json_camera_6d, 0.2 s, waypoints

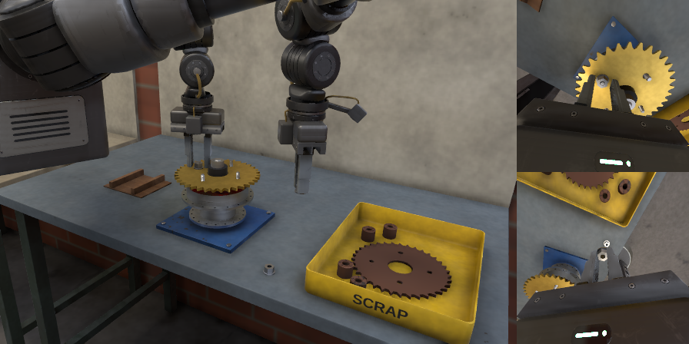R 77 21 748, -3 93 36, 10 36 -93, 16. L -136 -24 959, -3 93 37, 100 6 -7, 28. Base. Camera 471, 3 -93 -36
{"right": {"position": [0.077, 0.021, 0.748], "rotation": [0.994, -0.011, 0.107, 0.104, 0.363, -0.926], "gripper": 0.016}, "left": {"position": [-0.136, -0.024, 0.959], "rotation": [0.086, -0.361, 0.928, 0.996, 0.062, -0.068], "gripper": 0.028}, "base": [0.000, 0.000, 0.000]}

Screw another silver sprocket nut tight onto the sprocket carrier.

{"right": {"position": [0.068, 0.015, 0.759], "rotation": [0.995, -0.009, 0.101, 0.097, 0.363, -0.927], "gripper": 0.000}, "left": {"position": [-0.135, -0.038, 0.953], "rotation": [0.087, -0.359, 0.929, 0.996, 0.061, -0.069], "gripper": 0.028}, "base": [0.000, 0.000, 0.001]}
